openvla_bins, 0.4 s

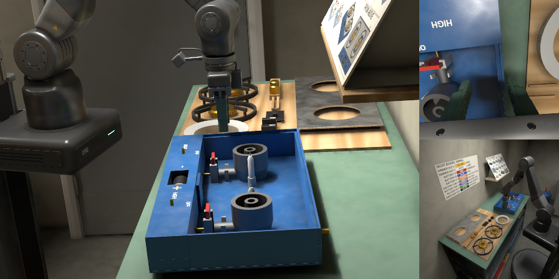R 31 -38 1527, 8 94 33, 7 -34 94, 48. Base. Camera 1416, -8 -94 -34

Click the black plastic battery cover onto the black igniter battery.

159 102 193 128 128 128 112 128 128 128
